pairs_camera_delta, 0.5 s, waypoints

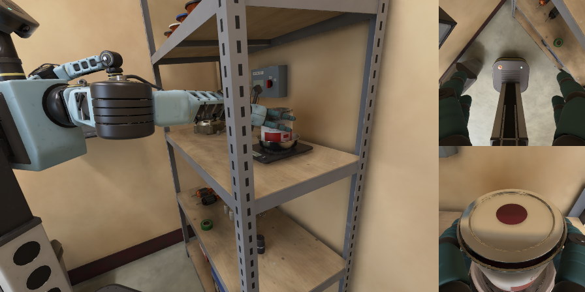R 194 -85 701, 83 16 53, 50 22 -84, 112, tips 18 -65 132, 19 64 132, -19 62 132, -19 -62 132. L -440 -162 928, 9 95 30, 94 2 -35, 112, tips 19 66 131, 19 -66 131, -19 -66 131, -19 66 131. Camera 1212, -10 -95 -31

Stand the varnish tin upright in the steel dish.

R: position x=-42 y=-36 z=-35 grip=-5 thumb thumb_x=+0 thumb_y=+2 thumb_z=+1 index index_x=+0 index_y=-3 index_z=+2 middle middle_x=+0 middle_y=+0 middle_z=+0 ring ring_x=+0 ring_y=+0 ring_z=+0 | L: position x=+0 y=+0 z=+0 rotation rx=+0.0 ry=+0.0 rz=+0.1
